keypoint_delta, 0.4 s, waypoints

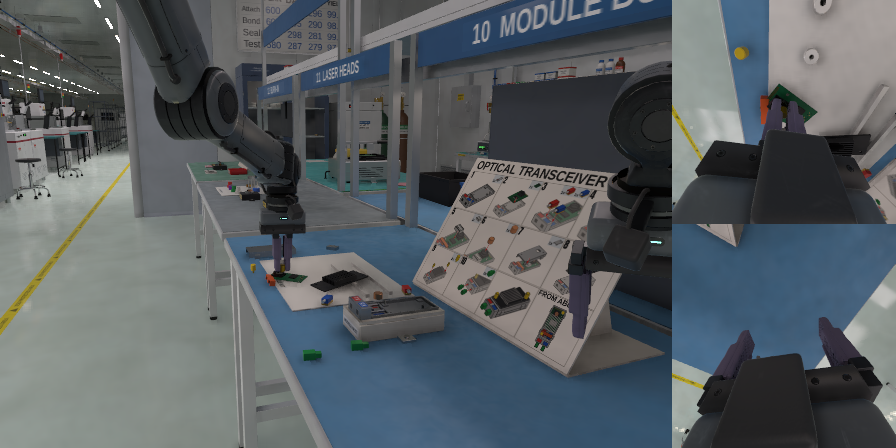R 291 196 435, 17 97 20, 85 -4 -52, 94. L -118 311 1033, -2 100 -2, 97 3 23, 10. Base. Camera 341, 0 21 98, 100 0 0

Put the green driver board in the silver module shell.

R503499501501500499501500499 L502500499492499499511500504 B500500499
